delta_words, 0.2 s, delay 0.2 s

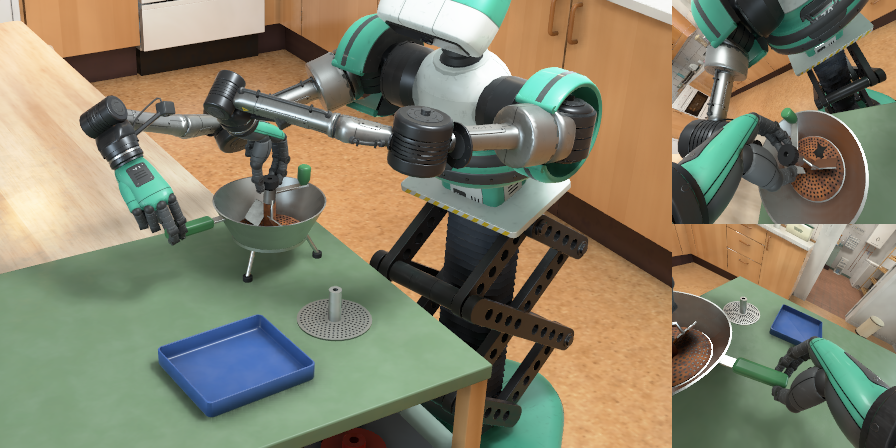R -252 917 1668, 24 96 14, 53 -1 -85, 18, tips 15 29 124, 24 62 126, 5 63 126, -10 43 56, -22 42 51. L -95 877 1791, 1 100 0, -50 0 -86, 27, tips 15 -23 124, 24 -67 126, 6 -64 125, -10 -40 66, -21 -39 59. Base. Camera 1034, 1 47 88, 100 -3 0

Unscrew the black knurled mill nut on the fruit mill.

R right 0 tipaway 0 close 15t504525491i498488496m500487494r500500500l501499501 L near 3 tipnear 1 ccw 45 close 19t502482496i499510497m499507497r500499497l501500497 B500500500
